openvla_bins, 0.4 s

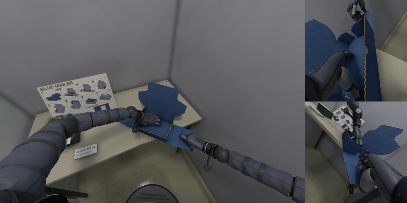R 202 268 704, -30 41 86, -65 -75 13, 31, tips 15 15 107, 16 79 108, 6 43 74, -10 40 66, -21 39 59. L -19 173 795, 0 54 84, -100 7 -5, 96, tips 15 26 115, 21 -120 116, 4 -120 117, -12 -120 113, -28 -117 93. Base. Camera 703, 0 -69 -73

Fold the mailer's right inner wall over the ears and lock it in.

122 106 108 143 119 137 83 129 128 128 128 128 128 128 128 128 128 128 128 128 128 128 128 128 128 128 128 128 255 128 128 128 128 128 128 128 128 128 128 128 128 128 128 128 128 128 128
